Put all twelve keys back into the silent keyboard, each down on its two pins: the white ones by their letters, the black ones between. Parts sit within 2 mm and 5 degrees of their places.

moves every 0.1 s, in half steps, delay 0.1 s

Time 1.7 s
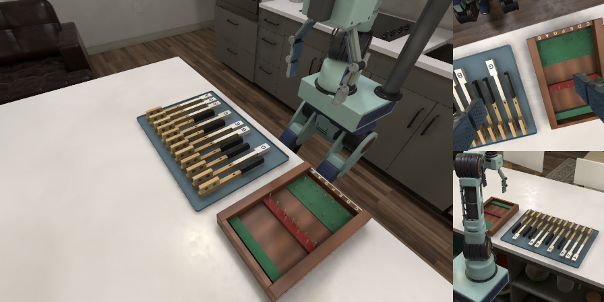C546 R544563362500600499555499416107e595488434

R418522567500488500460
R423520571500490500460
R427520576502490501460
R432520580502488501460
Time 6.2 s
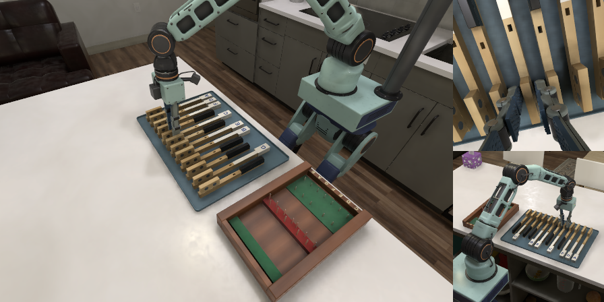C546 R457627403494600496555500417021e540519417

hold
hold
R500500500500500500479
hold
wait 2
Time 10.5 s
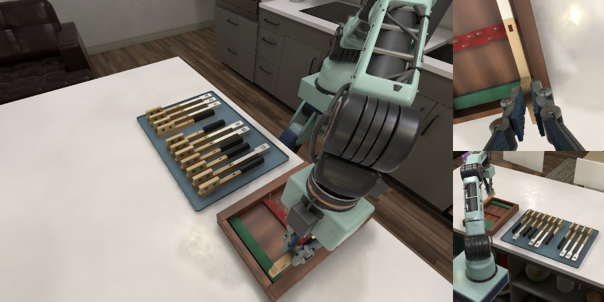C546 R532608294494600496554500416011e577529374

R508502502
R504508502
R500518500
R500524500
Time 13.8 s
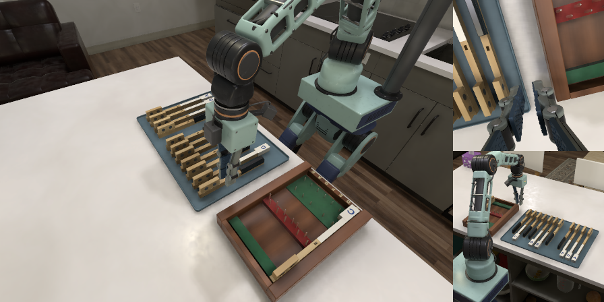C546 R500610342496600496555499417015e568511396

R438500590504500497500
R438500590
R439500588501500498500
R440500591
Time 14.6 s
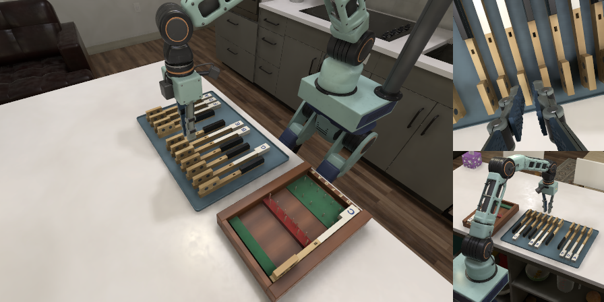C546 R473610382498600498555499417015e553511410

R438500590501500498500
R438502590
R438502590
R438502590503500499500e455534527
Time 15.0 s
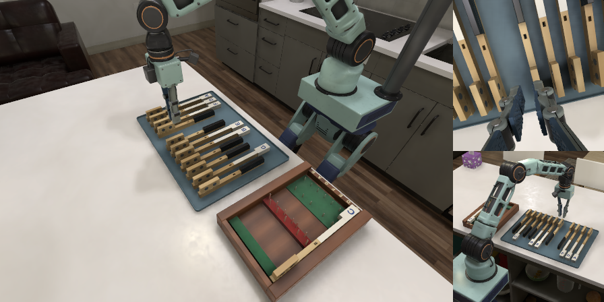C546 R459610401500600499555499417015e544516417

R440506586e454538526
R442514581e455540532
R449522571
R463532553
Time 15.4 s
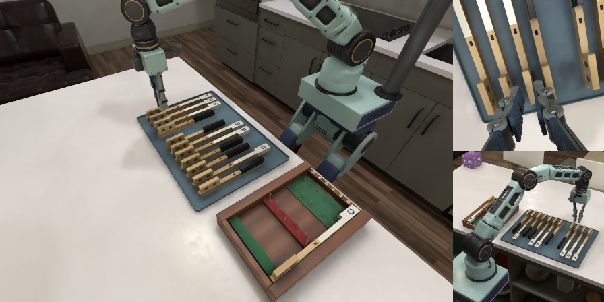C546 R446612420500600500555499417015e533524424

R478534531
R488528514
R496516504
hold
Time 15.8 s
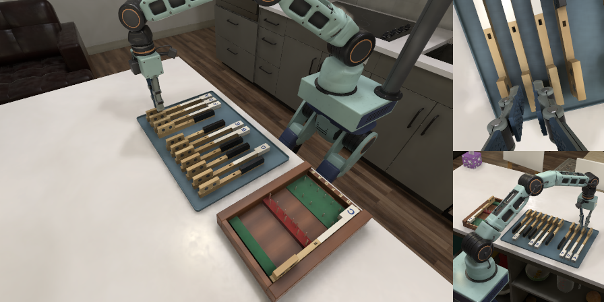C546 R442619426500600500556499417015e528530428

hold
R500500500
hold
R500506500500500500507
R500518500
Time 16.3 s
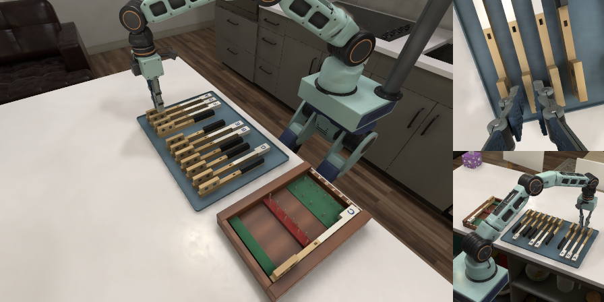C546 R442619426500600500555500417015e528530428

R503528499
R503528499
R500524500499500502500
R500518500
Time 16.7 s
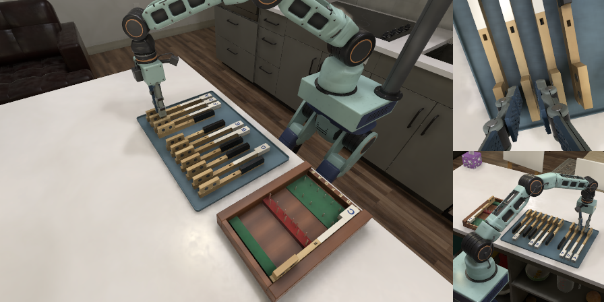C546 R442625426500600500555500417022e527532428

R500510500
hold
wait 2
R500500500500500500478
hold
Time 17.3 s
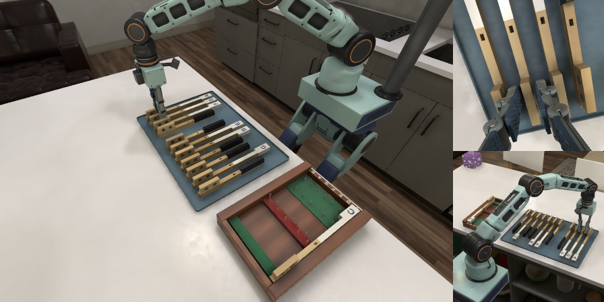C546 R442627426499600499555500417022e527532427

hold
hold
hold
hold
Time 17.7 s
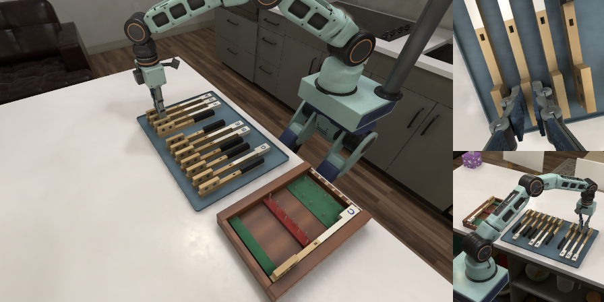C546 R442627426499600499555500417011e527532427

R500486500
R500462500
R505434494
R514414480
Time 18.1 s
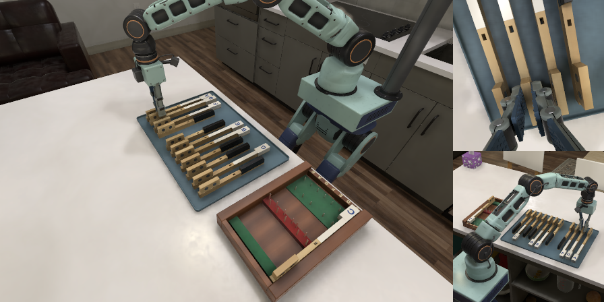C546 R442623426499600499555500417011e528531428

R528418458
R543436434
R556462418
R560482414
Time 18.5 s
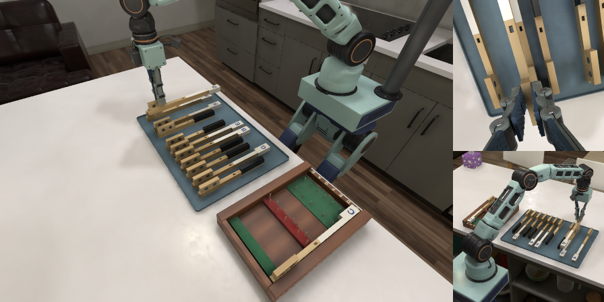C546 R448607417499600499555500417011e535521425

R561494412
R561498412
R562500410
R562500410e541486462
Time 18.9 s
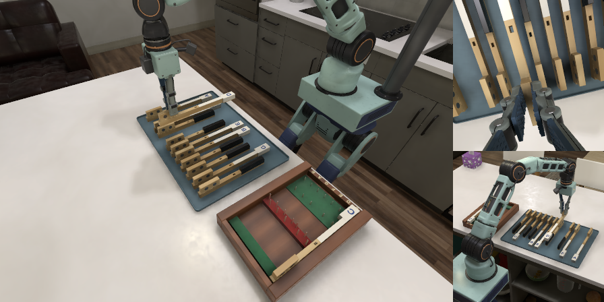C546 R461605398499600499555500417011e546514417

R562500410
R562500410501500498500
R562498410
R561500412
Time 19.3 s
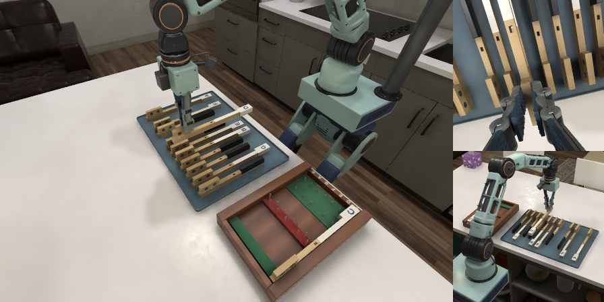C546 R475605378499600500555500417011e554511409

R561500412
R562500410
R562498410
R561500412
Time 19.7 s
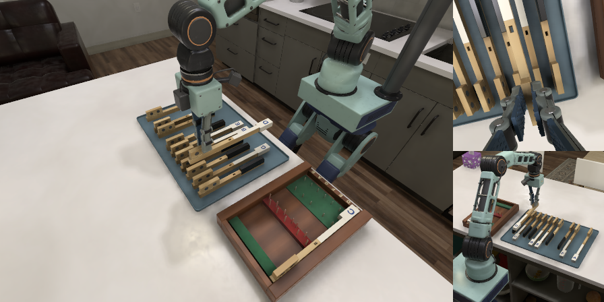C546 R488605359500600500555500417011e561510403

R562500410
R562500410
R559500411
R562500410
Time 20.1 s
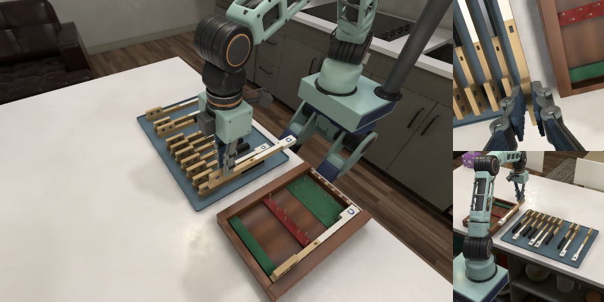C546 R502605339500600500555500417011e566512396

R562500410
R562500410498500499500
R559502413e520534454
R557504417
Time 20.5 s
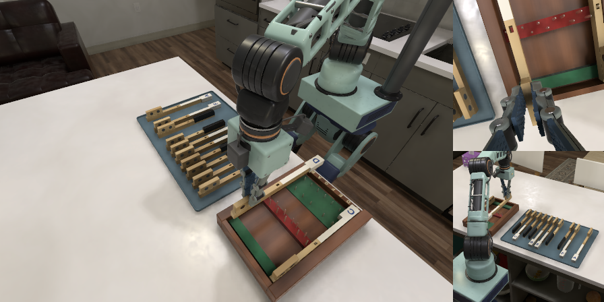C546 R516605320500600500555500417011e570518387

R550506426
R542510438
R528514458
R517514475
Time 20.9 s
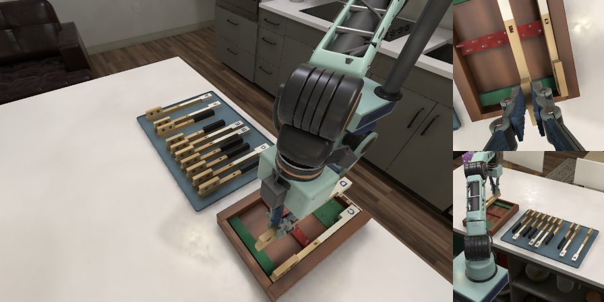C546 R527606303500600500555500417011e573526378

R508510488
hold
hold
hold
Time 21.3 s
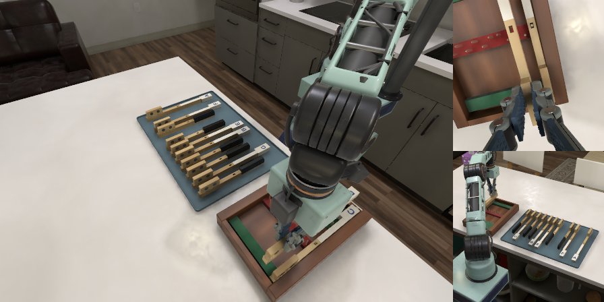C546 R529608300500600499555499417011e574529376

R500504500
R500510500
R500518500
R499524502
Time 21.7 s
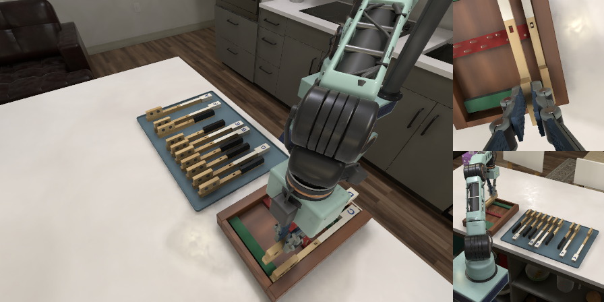C546 R529610300500600499555499417011e574529376

R499526502
R500524500500502500500
R502522501
R502522501
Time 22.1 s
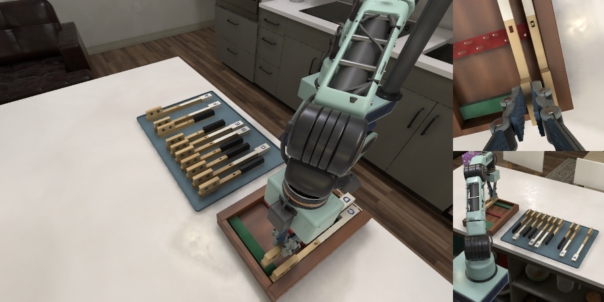C546 R529615300500600499555499416011e574530375

R500520500
R500518500
R500512500
R500508500
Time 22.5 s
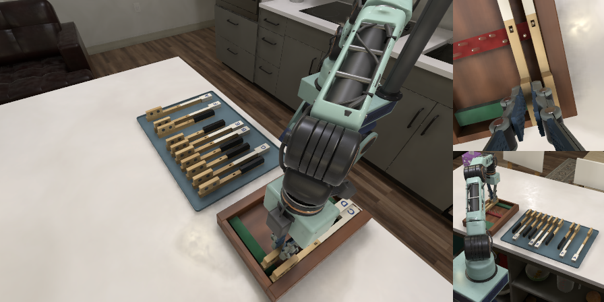C546 R529620300500600499555499416011e574531374

hold
hold
hold
R500500500500500500510
R500500500500500500504
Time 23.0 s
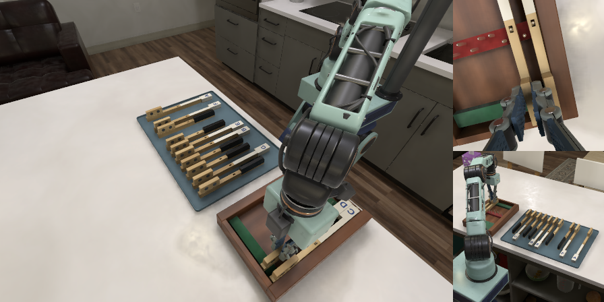C546 R529620300500600499555499416011e574531374

hold
hold
hold
hold
hold
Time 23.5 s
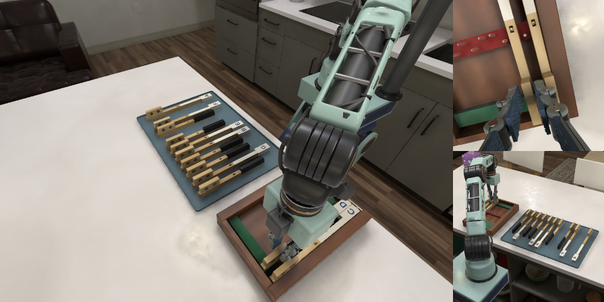C546 R529620300500600499555499416020e574531374

hold
hold
R500500500
R499488502
R496466507
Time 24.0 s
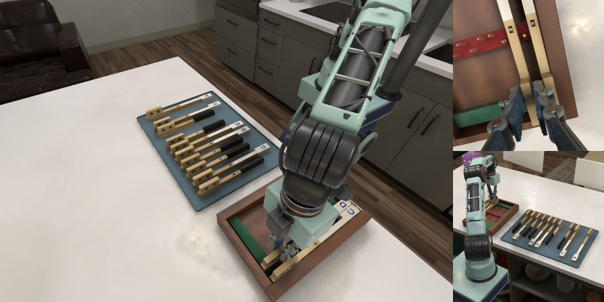C546 R529620300500600499555499416015e574531374

R480452526
R460458554
R446472578
R440484586
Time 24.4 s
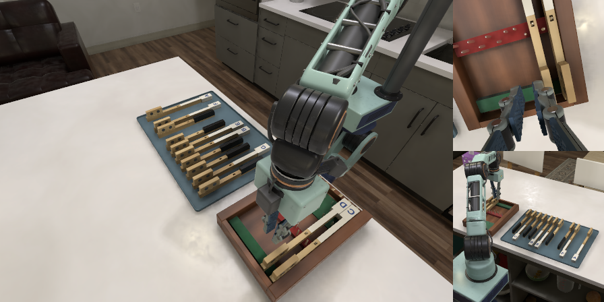C546 R523612308500600499555499416015e573525379

R439494588
R439500588
R440500586
R437500587
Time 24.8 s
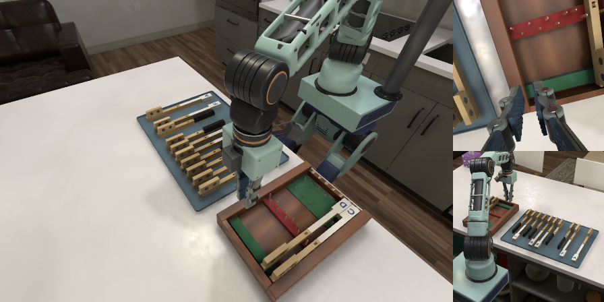C546 R510610327500600499555499416015e569517388

R440500586
R441500584e481488529
R440498586
R440500586
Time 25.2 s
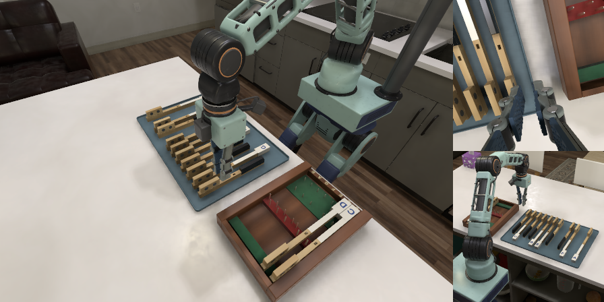C546 R497610346500600499555499416015e564513396

R440500586
R440500586
R438500585
R439502583
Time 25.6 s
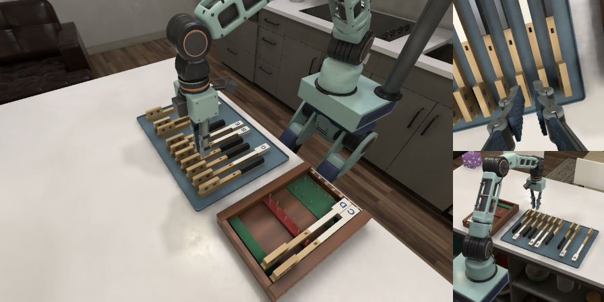C546 R483610365500600499555499416015e558512404

R441508583502500501500
R445516580
R455526565
R466532546
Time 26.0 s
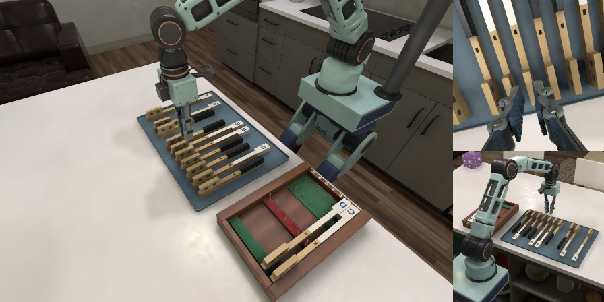C546 R471613383500600499555499416015e550514410

R480532528
R491526513
R498516504
hold
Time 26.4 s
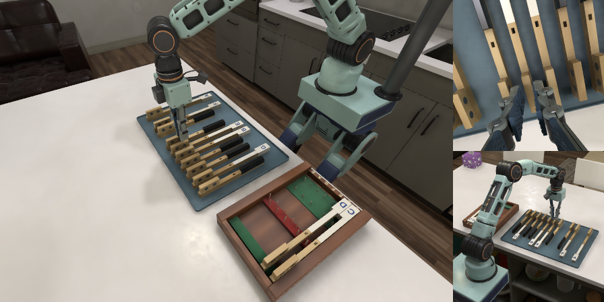C546 R467619388500600500555500416015e546517412

R500502500
hold
hold
R500512500500500500507
R499524502
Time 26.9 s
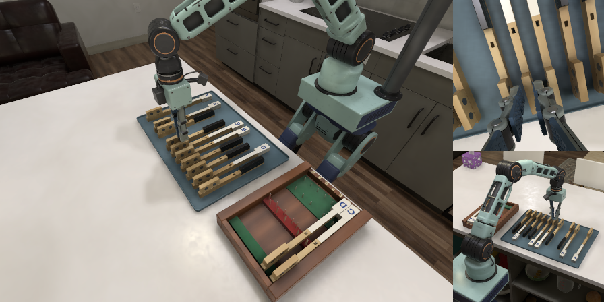C546 R467620388500600500555500416015e545517411

R497530501500498500500
R498526499
R502520501
R502514501
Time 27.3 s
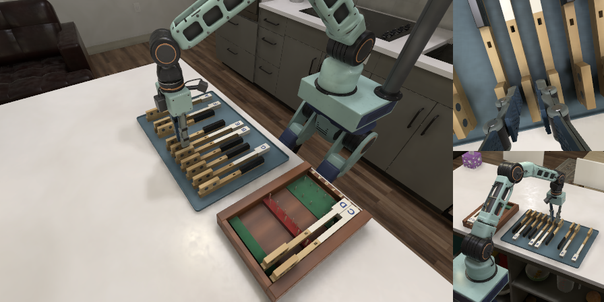C546 R467626388500600500555500417022e544519411

R500506500
hold
hold
R500500500500500500478
hold
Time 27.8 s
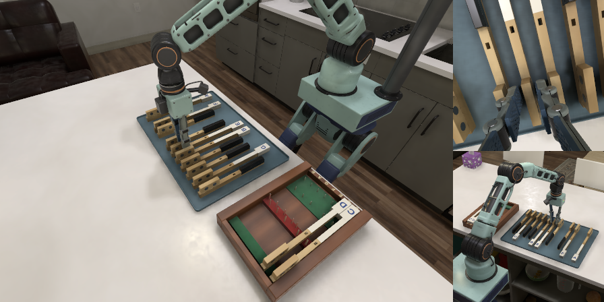C546 R467627388500600500555500417022e543519411

hold
hold
hold
hold
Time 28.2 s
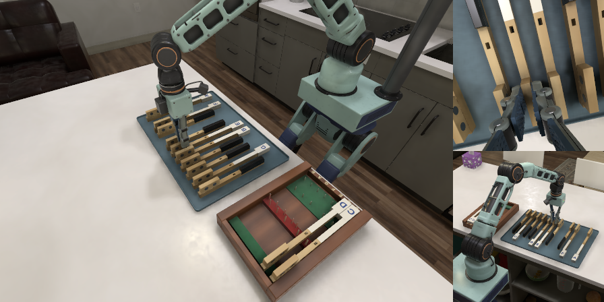C546 R467627388500600500555500417011e543519411

R500496500
R500476500
R501450498
R509426487
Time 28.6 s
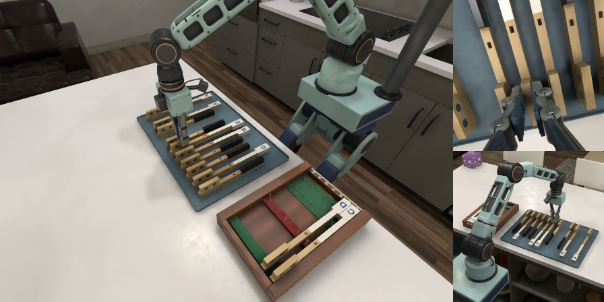C546 R467624388500600500555500417011e544519411

R518414473e534472494
R536426451
R550450431
R558472419
